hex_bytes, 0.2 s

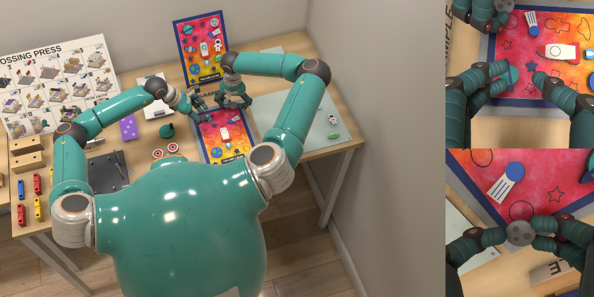R -22 1352 1011, 0 100 1, -97 0 25, 22, tips 0 -21 129, 12 18 130, -12 19 130. L -125 1311 954, 56 81 16, 27 1 -96, 26, tips 0 22 145, 12 -21 146, -12 -22 147. Base. Camera 1381, -4 85 53, 100 4 0

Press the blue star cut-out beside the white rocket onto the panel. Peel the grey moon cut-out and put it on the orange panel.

83280F86A7FF7FE81DEFF800800800800800800800800800800800800800800800C98800800800800800800800800800800800800
